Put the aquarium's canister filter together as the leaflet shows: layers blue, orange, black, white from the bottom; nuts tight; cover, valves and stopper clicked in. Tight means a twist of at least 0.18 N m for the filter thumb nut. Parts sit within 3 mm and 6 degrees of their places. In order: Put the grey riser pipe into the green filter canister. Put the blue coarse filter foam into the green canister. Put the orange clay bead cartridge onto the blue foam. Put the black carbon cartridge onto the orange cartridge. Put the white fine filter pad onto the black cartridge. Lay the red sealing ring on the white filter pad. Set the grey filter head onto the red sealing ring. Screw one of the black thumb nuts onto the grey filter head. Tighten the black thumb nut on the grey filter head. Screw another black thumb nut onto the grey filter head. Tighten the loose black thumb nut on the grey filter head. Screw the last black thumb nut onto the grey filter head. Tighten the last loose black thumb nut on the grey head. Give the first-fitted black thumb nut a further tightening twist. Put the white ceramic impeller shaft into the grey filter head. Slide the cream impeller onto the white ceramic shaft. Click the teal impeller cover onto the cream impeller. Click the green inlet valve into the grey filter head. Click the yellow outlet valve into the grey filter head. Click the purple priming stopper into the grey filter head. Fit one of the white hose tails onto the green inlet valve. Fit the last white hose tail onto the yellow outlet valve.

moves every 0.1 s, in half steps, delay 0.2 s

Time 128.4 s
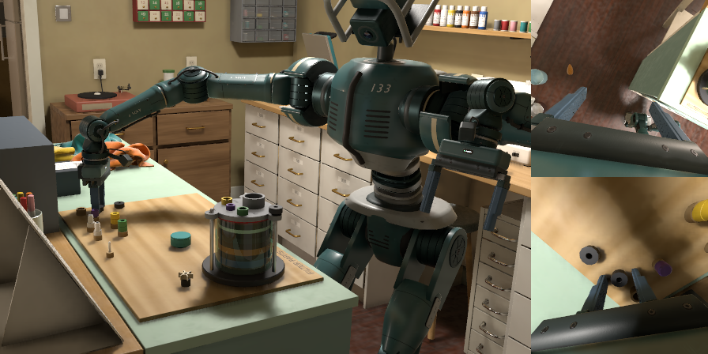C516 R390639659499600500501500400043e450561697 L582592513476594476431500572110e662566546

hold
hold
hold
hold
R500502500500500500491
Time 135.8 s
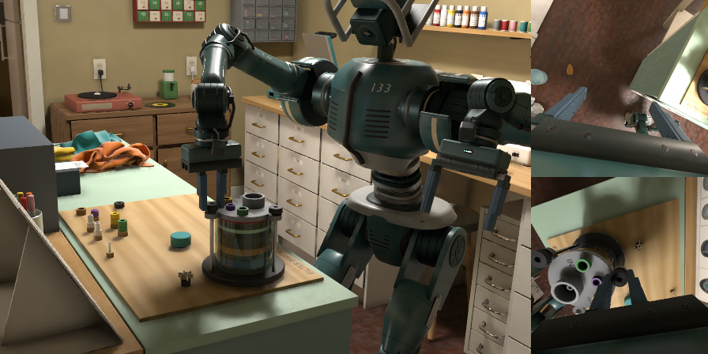C516 R474602560501600500411501454026e475529633 L582592513476594476431500572110e662565546

hold
R500500500500474500500
R500500500498426500500
R500500500498394500500e490510504
R500500500500386500500
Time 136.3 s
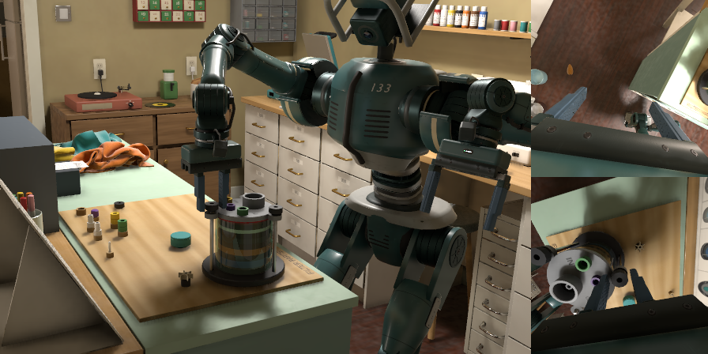C516 R474602560501600499420500440037e474531634 L582592513476594476431500572110e662565546

R500500498500384500500
R500500498500386500500
R500500500500382500500
R500500500500382500500
R500500500500386500500
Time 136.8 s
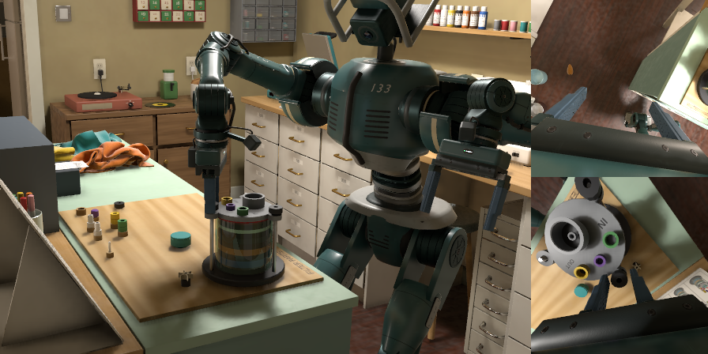C516 R474603560501600500505500400037e472534634 L582592513476594476431500572110e662566546

R500500500500384498500
R500500500500384498500
R500500500498384500500
R500500500498384500500e494508503
R500500500500382500500
